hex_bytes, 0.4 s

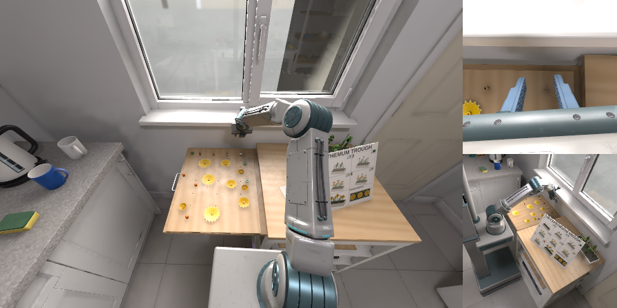R 52 612 760, -4 84 55, 100 -1 8, 41. Base. Head 3 46. Camera 768, 0 72 70, 100 0 0

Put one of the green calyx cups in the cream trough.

7FC25496E92E84864F9FE800800800800800
